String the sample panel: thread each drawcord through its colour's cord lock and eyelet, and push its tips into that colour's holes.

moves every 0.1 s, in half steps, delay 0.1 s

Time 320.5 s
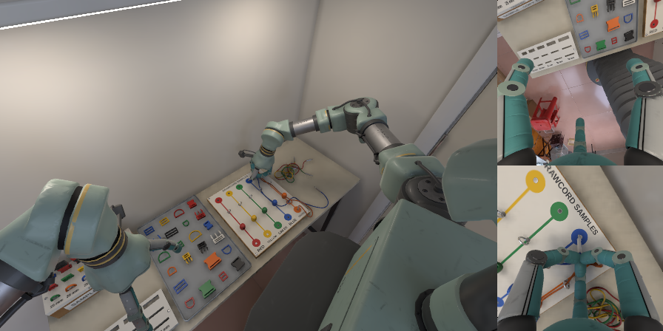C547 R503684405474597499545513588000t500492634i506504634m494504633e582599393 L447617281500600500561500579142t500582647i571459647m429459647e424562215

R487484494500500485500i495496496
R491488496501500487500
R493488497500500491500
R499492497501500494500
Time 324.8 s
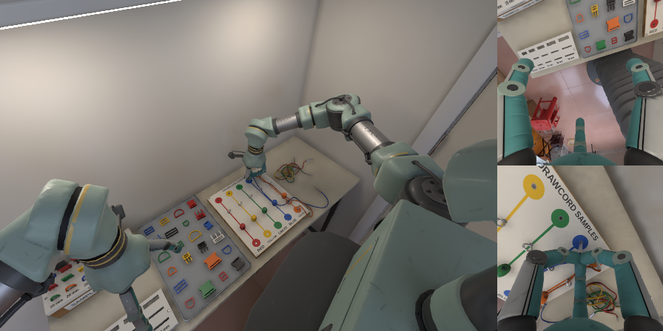C547 R499682404492600500547504588000t500492634i506505634m494504633e569596392 L447617281500600500561500579142t500582647i571459647m429459647e424562215

R492502499500500485500
R496502498
hold
hold
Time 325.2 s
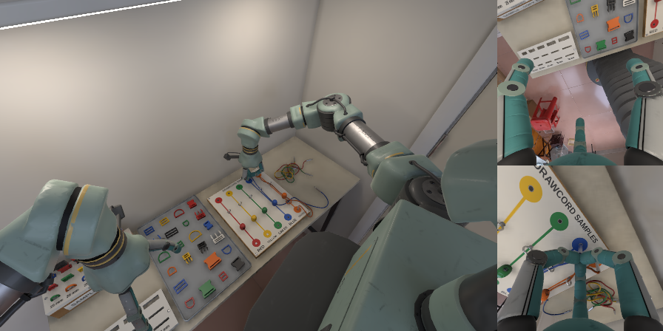C547 R498683404500600500547500588000t500492634i506504634m494504633e562595392 L447617281500600500561500579142t500582647i571459647m429459647e424562215

hold
hold
R501504498
R501508498
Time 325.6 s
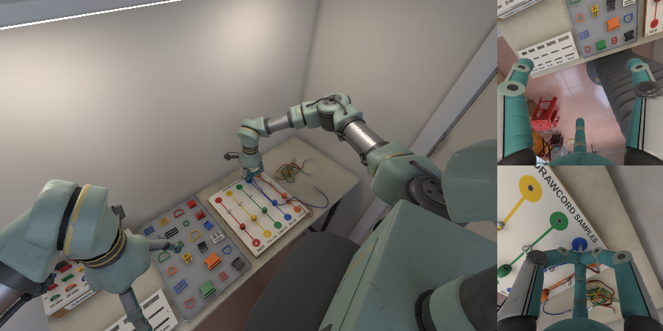C547 R498683405500600500547500588000t500492634i506504634m494504633e562595392 L447617281500600500561500579142t500582647i571459647m429459647e424562215

R503512499
R503514499
R504516500
R503516499
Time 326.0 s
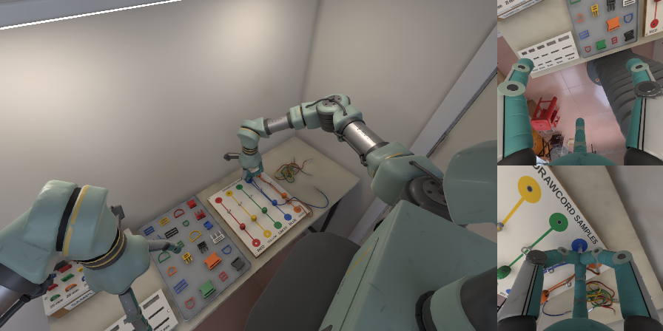C547 R498684404500600500547500588000t500492634i506505634m494504633e562596391 L447617281500600500561500579142t500582647i571459647m429459647e424562215

R503510499
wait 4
R503504499
R503500499
R503496499
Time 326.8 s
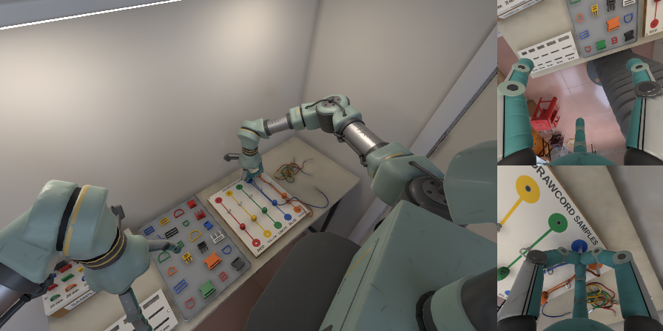C547 R498684405499600500547500588000t500492634i506505634m494504633e561597391 L447617281500600500561500579142t500582647i571459647m429459647e424562215

R503494499
R501492498
R502492496
hold
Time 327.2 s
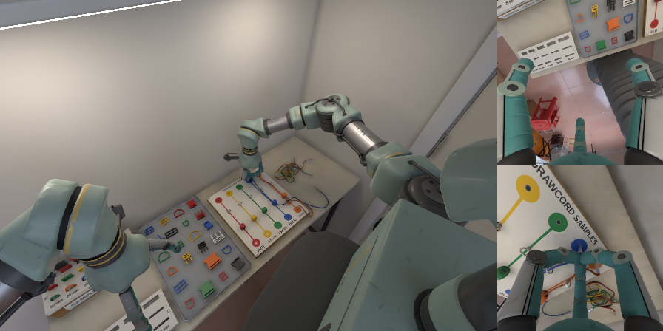C547 R498684405500600500547500588000t500492634i506505634m494504633e562596391 L447617281500600500561500579142t500582647i571459647m429459647e424562215

hold
hold
R501496498
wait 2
R501494498t500505496i495496495m504497496
R501490498t500499497i500499497m499500497
R501488498t500494498i506503498m494503499
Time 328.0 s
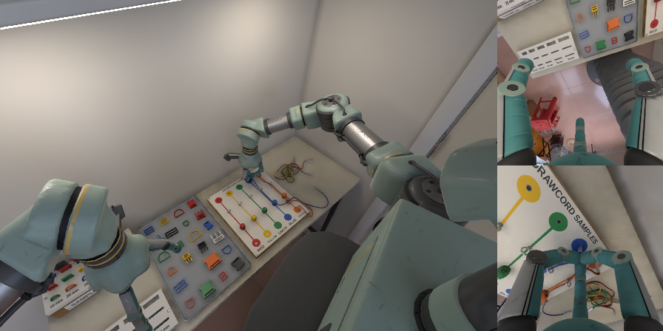C547 R498683405500600500547500588000t500492634i506504634m494504634e562596391 L447617281500600500561500579142t500582647i571459647m429459647e424562215

R501488498t500492499i507504499m492504500
R502488496
R503484497
R509464495500502500500
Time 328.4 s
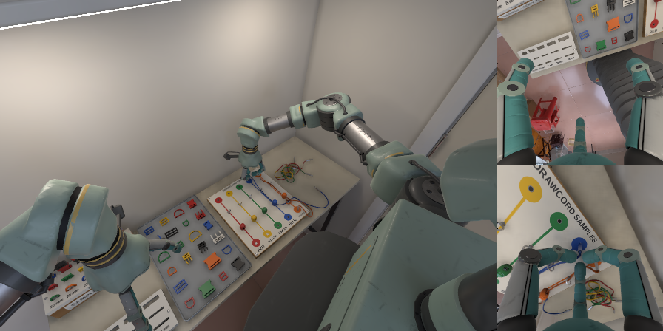C547 R498682405500600500547500588013t500485633i512507632m488507633e562595392 L447617281500600500561500579142t500582647i571459647m429459647e424562215

R522448495500504500500
R556454488500510500500
R593474483500516500500
R618492476500520500500
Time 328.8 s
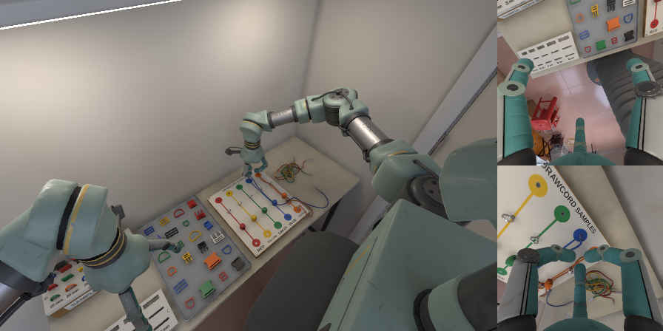C547 R501675404500600500549500587016t500484633i513508633m486508633e567591393 L447617281500600500561500579142t500582647i571459647m429459647e424562215

R623498476500522500500
R623498476500522500500
R623498476498522499500
R621498475498522499500
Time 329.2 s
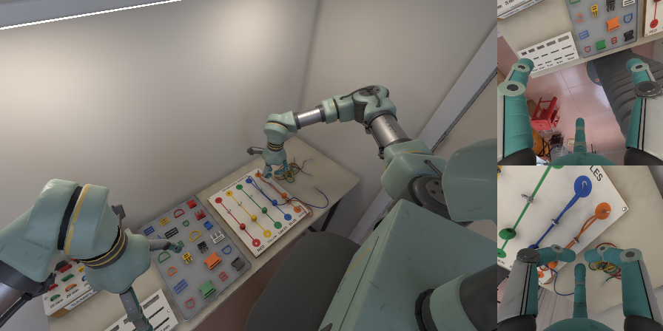C547 R523674400499600501560500580016t500484633i513508633m486508633e589590393 L447617281500600500561500579142t500582647i571459647m429459647e424562215

R621498475499522497500
R623498476501522498500
R623496474501522498500
R623498474500522500500
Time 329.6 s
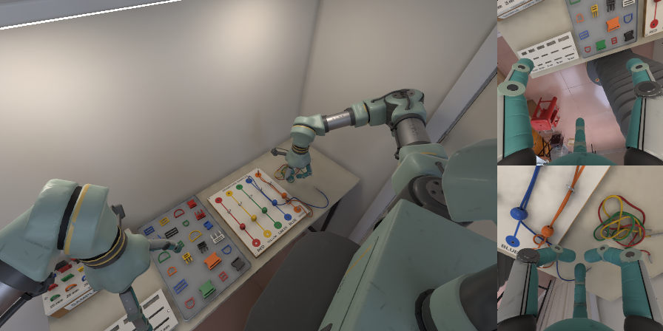C547 R545674396500600500571500571016t500484633i513508633m486508633e611590387 L447617281500600500561500579142t500582647i571459647m429459647e424562215

R621500475500522500500
R615514477500522500500
R604528479498520499500e576506444
R578540482498514499500e547510460
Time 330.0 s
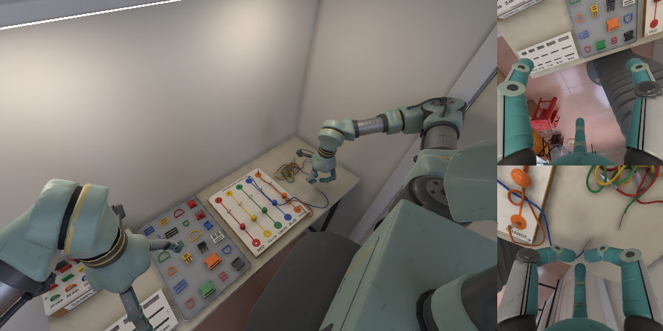C547 R567675392499600501580500560016t500484633i513508633m486508633e631590376 L447617281500600500561500579142t500582647i571459647m429459647e424562215

R547540488500508500500
R520526494
hold
hold
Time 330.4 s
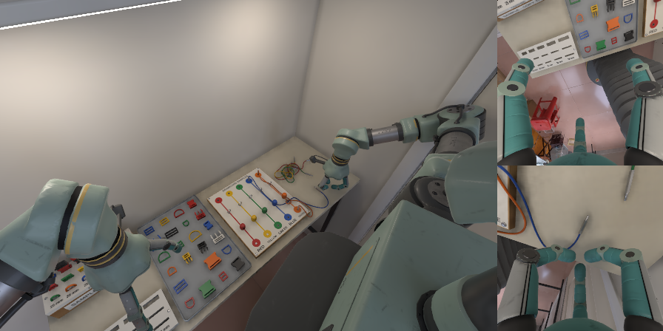C547 R578682390499600500584500555016t500484633i513508633m486508633e638591371 L447617281500600500561500579142t500582647i571459647m429459647e424562215

R501496498
hold
hold
hold
R494518499501502498500
